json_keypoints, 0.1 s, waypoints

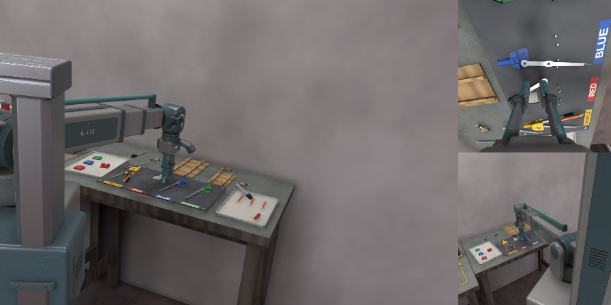R 578 -346 50, 1 0 -100, -84 55 -1, 19. Base. Camera -797 -334 607, 94 -16 -31, -12 -98 13
{"arm": {"points": [577.2, -345.7, 169.7, 594.1, -356.5, 49.8, 561.8, -335.3, 49.6]}, "base": [0.0, 0.0, 0.000]}

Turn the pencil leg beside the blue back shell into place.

{"arm": {"points": [593.0, -339.2, 169.8, 602.0, -357.5, 49.9, 585.2, -322.7, 49.6]}, "base": [-0.3, -0.5, 0.000]}
